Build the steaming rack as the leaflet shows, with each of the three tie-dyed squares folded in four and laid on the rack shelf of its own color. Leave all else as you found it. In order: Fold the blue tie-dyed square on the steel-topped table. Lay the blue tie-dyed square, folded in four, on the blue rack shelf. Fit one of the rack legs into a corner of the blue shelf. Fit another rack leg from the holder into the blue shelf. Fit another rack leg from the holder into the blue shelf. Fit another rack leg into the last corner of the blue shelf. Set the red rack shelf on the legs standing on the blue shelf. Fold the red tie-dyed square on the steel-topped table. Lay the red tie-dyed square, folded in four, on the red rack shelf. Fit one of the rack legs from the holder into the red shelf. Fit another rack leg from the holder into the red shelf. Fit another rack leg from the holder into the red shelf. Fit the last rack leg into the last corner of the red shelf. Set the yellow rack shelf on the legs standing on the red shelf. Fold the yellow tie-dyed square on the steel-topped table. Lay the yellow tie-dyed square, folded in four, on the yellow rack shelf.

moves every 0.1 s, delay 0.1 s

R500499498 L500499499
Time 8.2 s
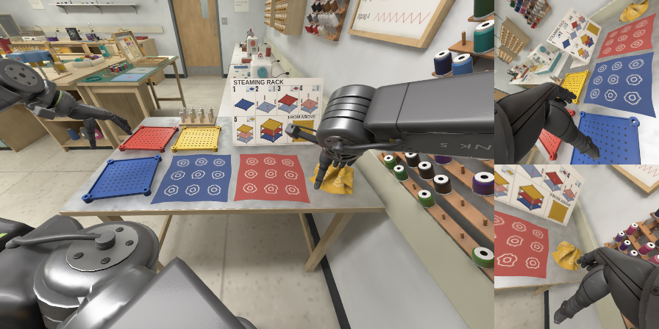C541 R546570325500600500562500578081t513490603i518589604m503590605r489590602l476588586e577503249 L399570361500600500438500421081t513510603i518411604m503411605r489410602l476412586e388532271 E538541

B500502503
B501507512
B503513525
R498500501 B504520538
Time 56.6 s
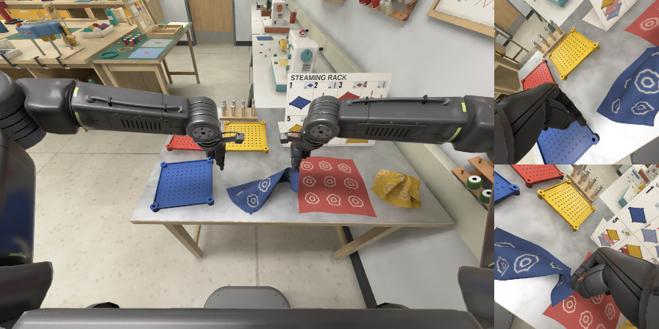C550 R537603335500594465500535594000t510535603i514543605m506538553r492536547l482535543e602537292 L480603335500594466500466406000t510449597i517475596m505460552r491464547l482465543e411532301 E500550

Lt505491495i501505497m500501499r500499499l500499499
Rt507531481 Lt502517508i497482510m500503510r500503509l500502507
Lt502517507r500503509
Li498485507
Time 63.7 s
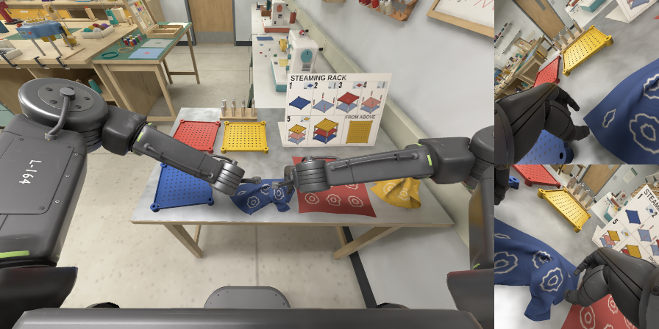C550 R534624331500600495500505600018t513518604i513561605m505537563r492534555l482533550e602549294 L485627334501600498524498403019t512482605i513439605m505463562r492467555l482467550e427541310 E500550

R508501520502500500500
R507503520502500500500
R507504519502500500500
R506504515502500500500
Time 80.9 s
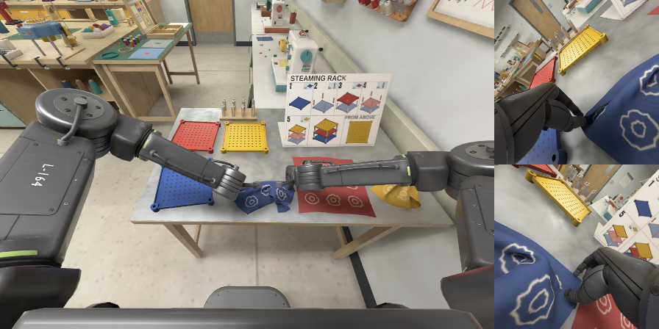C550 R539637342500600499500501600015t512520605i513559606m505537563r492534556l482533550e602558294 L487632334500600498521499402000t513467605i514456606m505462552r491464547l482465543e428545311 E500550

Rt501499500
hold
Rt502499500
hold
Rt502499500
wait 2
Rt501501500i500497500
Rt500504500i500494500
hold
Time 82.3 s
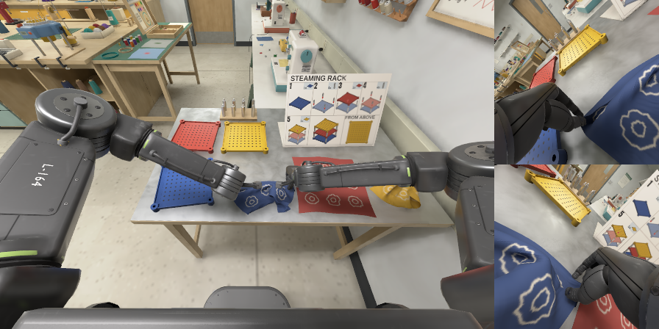C550 R539637342500600500500500600009t512523604i513552605m505537563r492534556l482533550e602558294 L487631334500600498521499402000t513467605i514456606m505462552r491464547l482465543e428545311 E500550

Rt500505500i500496500
Ri500495500
Rt500505500i500495500
Rt501505500i501495499
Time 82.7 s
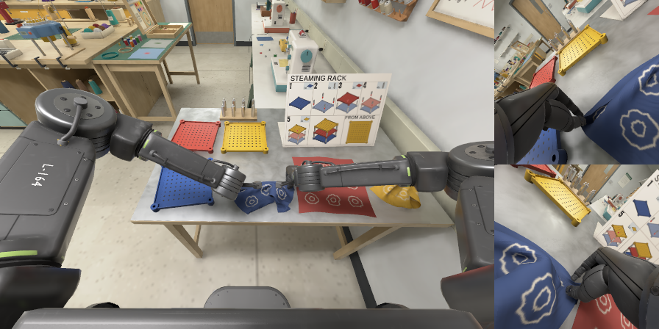C550 R539637342500600500500500600003t512526605i513547606m505537563r492534556l482533550e602558294 L487631334500600498521499402000t513467605i514456606m505462552r491464547l482465543e428545310 E500550

Rt501506500i501494499
Rt501506500i501495499
Rt500502499
hold
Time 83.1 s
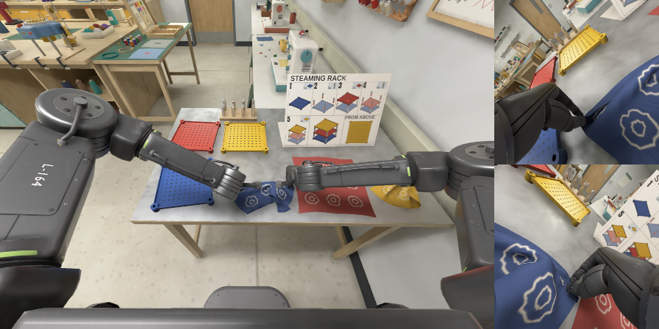C550 R539637342500600500500500600000t512529606i514543605m505537563r492534556l482533550e602558294 L487631334500600498521499402000t513467605i514456606m505462552r491464547l482465543e428545311 E500550

Rt501509497i501495498m500500499
Rt501515496i501491496m500500497r500500498l500500499
Rt502519495i502488495l500500498
R500501499m500500497r500500497
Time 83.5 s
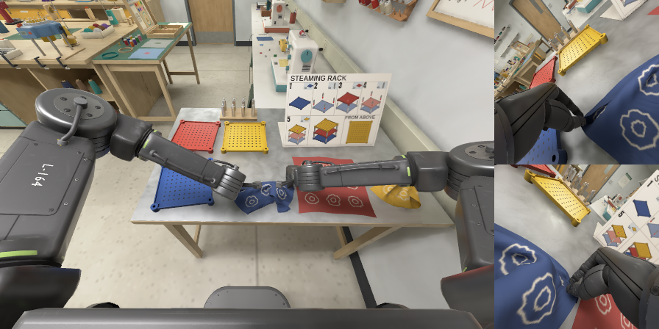C550 R539637342500600500500500600000t512528605i514541605m505537562r492534555l482533549e602558294 L487631334500600498521499402000t513467605i514456606m505462552r491464547l482465543e428545310 E500550

Rm500500497l501500498
Rt502519494i503487494r500500498l501500498
Rm500500497r500500498
Rr500500498l500500498
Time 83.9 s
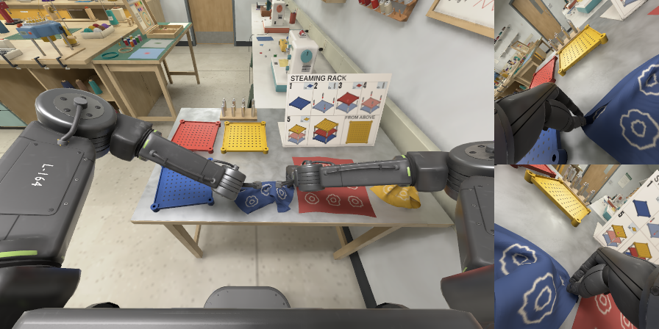C550 R539637342500600500500500600000t512530605i514542605m505537558r492533552l483533547e602558294 L487631334500600498521499402000t513467605i514456606m505462552r491464547l482465543e428545310 E500550

Rm500500498r500500498l500500498
Rm500500498r500500498
Rm500500498r500500498l500501498
R500502499m500500498r500501498
Rm500501498
Rl500501499
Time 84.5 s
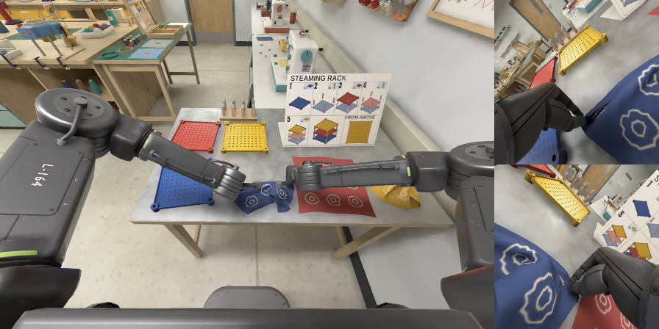C550 R539637342500600500500500600000t512531605i514544606m505538553r492534548l482534543e602558294 L487631334500600498521499402000t513467605i514456606m505462552r491464547l482465543e428545311 E500550

R500501500r499501499
hold
hold
Rr500501499
hold
hold
Rr500501500
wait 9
R500499499
R500498499
R500496499
R500493499
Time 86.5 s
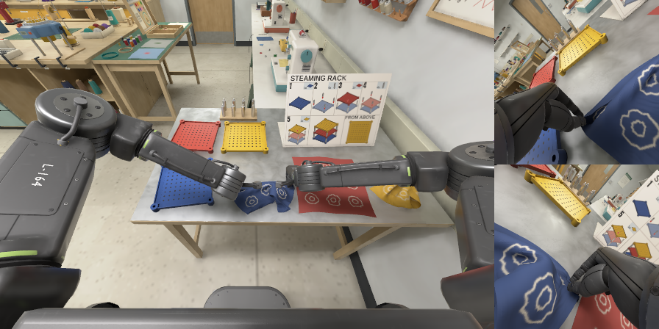C550 R539637342500600500500500600000t512531605i514544606m505538553r492536547l482535543e602558294 L487631334500600498521498402000t513467605i514456606m505462552r491464547l482465543e428545310 E500550

R500490499
R499489499
R499489499500499500500
R499490499
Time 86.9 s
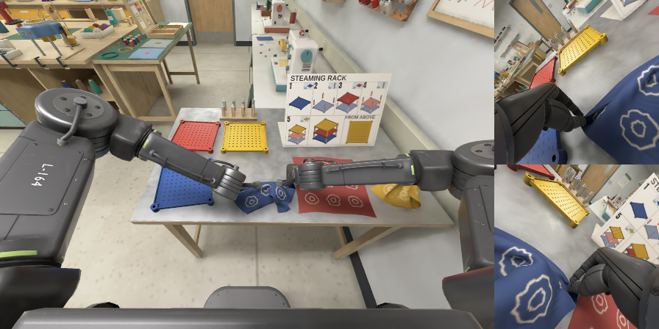C550 R539634342500600500500500600000t511532605i514544606m505538553r492536547l482535543e603557293 L487631334500600498521499402000t513467605i514456606m505462552r491464547l482465543e428545310 E500550

R500492499
R500494499
hold
hold
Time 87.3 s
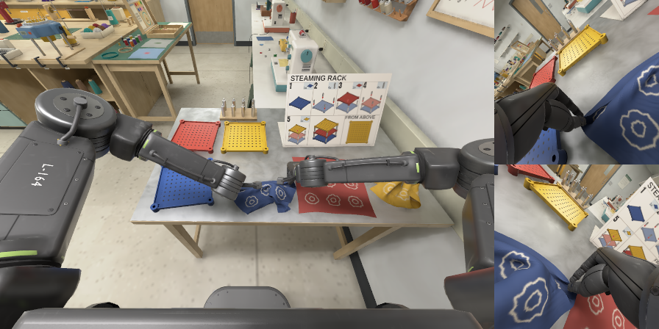C550 R539631342500600500500500600000t511532605i514544606m505538553r492536547l482535543e603555293 L487631334500600498521499402000t513467605i514456606m505462552r491464547l482465543e428545310 E500550

hold
hold
hold
hold
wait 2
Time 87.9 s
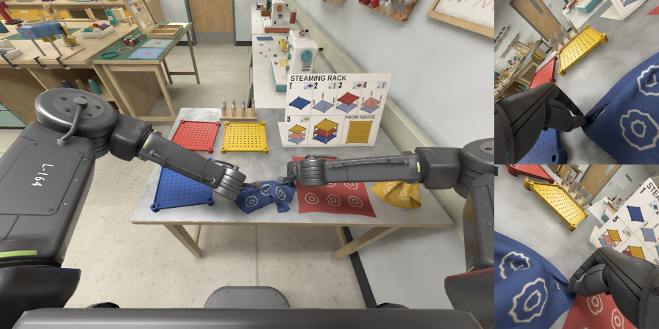C550 R539631342500600500500500600000t511532605i514544606m505538553r492536547l482535543e603555293 L487631334500600498521499402000t513467605i514456606m505462552r491464547l482465543e428545310 E500550

hold
hold
hold
hold
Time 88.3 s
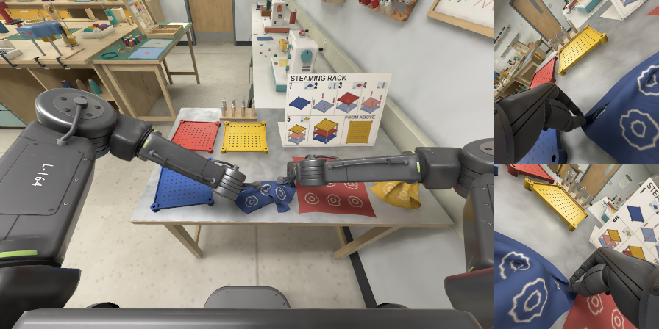C550 R539631342500600500500500600000t510532605i514543605m505538553r492536547l482535543e603555293 L487631334500600498521499402000t513467605i514456606m505462552r491464547l482465543e428545310 E500550

hold
hold
hold
hold
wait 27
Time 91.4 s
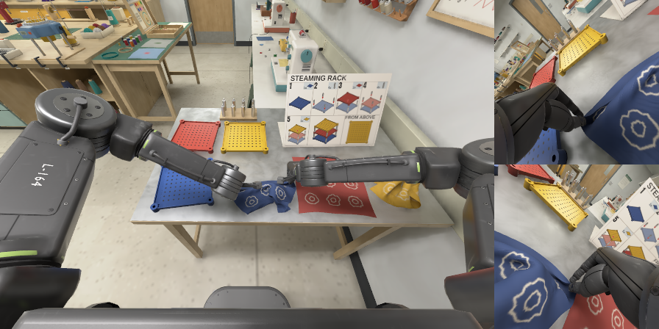C550 R539631342500600500500500600000t509532605i514543605m505538553r492536547l482535543e603555293 L487631334500600498521499402000t513467605i514456606m505462552r491464547l482465543e428545310 E500550

hold
hold
hold
hold
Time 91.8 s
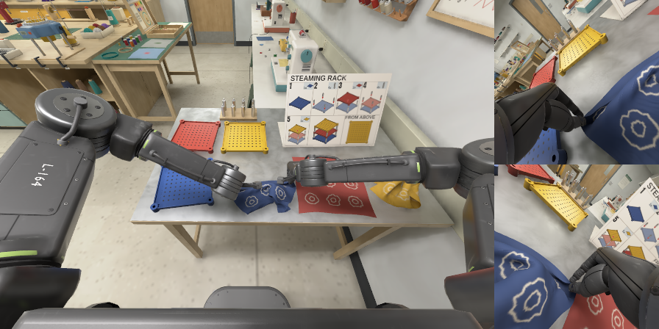C550 R539631342500600500500500600000t509532605i514543605m505538553r492536547l482535543e603555293 L487631334500600498521499402000t513467605i514456606m505462552r491464547l482465543e428545310 E500550

Ri503485494
hold
hold
L499499499
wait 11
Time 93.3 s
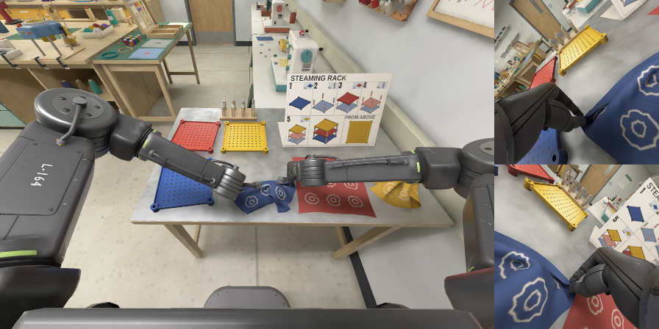C550 R539631342500600500500500600000t509532605i514542605m505538553r492536547l482535543e603555293 L486631334500600498521499402000t513467605i514456606m505462552r491464547l482465543e428545310 E500550

hold
hold
hold
hold
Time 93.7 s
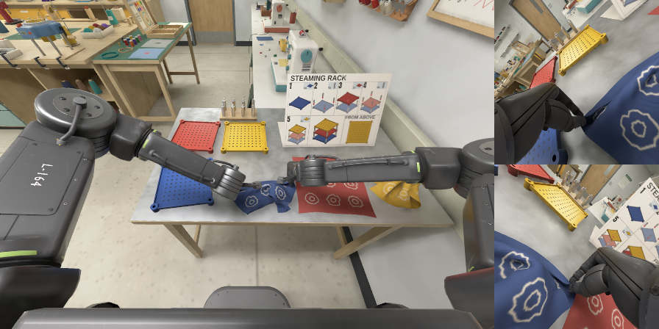C550 R539631342500600500500500600000t508532605i514542605m505538553r492536547l482535543e603555293 L486631334500600498521499402000t513467605i514456606m505462552r491464547l482465543e428545310 E500550

hold
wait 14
R499496499 L499496500500501500500
R499492499 L498493501
R498486499 L497486502500503500500
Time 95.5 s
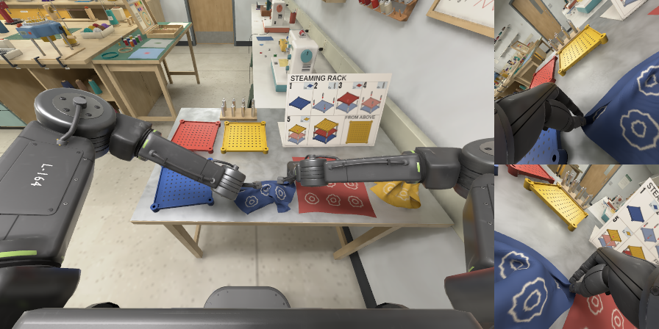C550 R539631342500600500500500600000t508532605i514542605m505538553r492536547l482535543e603555293 L486631334500600498520498402000t513467605i514456606m505462552r491464547l482465543e428545310 E500550

R498481500 L496481504500504500500
R497477501500501499500e499486502 L496477506501505500500
R497474501e499485502 L495475507501505500500
R496473501 L495473507501505500500
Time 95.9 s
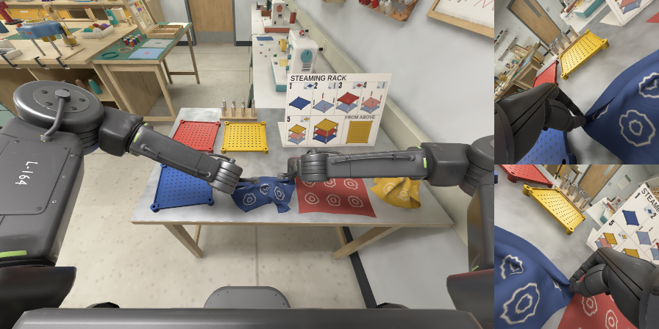C550 R538625342500600500500500600000t508532605i514542605m505538553r492536547l482535543e604551293 L485625335500600499516499401000t513467605i514456606m505462552r491464547l482465543e424540308 E500550

R496473501 L496473508500505500500
R496474501 L496473508500505500500
R496474501 L496474508501505500500e491482492
R496474502e499484500 L496474509501505500500
